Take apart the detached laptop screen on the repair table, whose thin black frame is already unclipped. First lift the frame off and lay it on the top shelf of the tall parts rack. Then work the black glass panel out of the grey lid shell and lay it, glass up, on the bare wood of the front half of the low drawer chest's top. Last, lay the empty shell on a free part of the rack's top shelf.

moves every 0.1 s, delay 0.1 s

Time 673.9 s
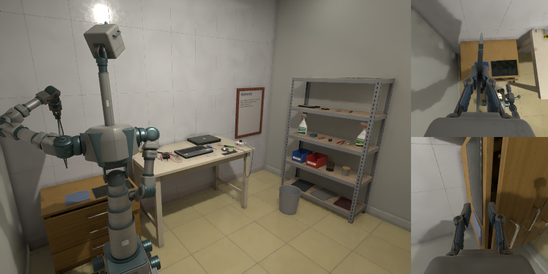C516 R331730649447532578519595474036e414675557 L246573630470579553587499550008e234569542

B465470461
B459464453
B454461448
B451459445
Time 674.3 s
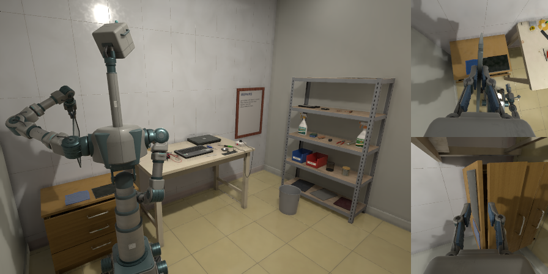C516 R368730645458532585514595471036e436675543 L282572638478579557593500537008e255568552

B449459443
B449460443
B452462446
B457465451
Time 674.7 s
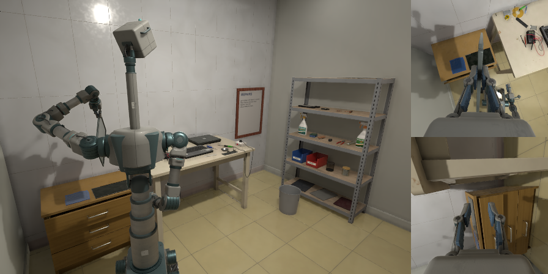C516 R405730634471532590510595470036e458675521 L319572641486579560597500523008e282569559

B463470458
B470475466
B479482476
B489490487
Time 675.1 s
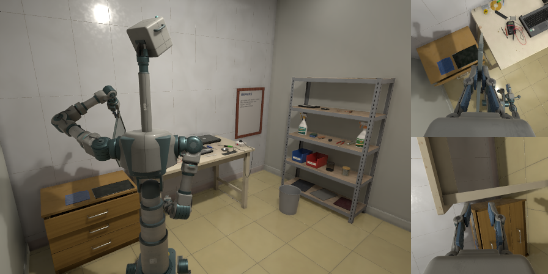C516 R432730622482532593506595469036e470675506 L348571638493579561599500511008e298569562

B498496494
R497499501500500499500 B506495493
B514489487
B521482479
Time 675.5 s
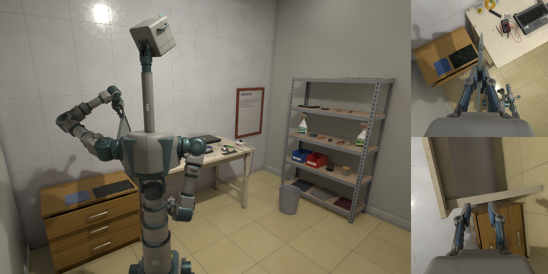C516 R436730622485532594506595469036e472675507 L351572641495579561600499509008e302569568

B527475471
B533469463
B538464457
B543461453
